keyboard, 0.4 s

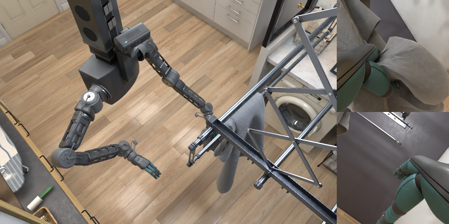R -153 1588 568, 49 79 -37, 64 -61 -46, 96, tips 15 -12 123, 21 106 124, 4 107 126, -13 107 121. L 239 1859 908, 12 83 -54, -20 55 81, 9, tips 19 -36 123, 20 -64 122, 3 -55 129, -12 -56 120. Base. Camera 2785, -3 85 52, 100 4 0

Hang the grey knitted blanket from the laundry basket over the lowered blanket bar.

L> a1 f1 w1 x9
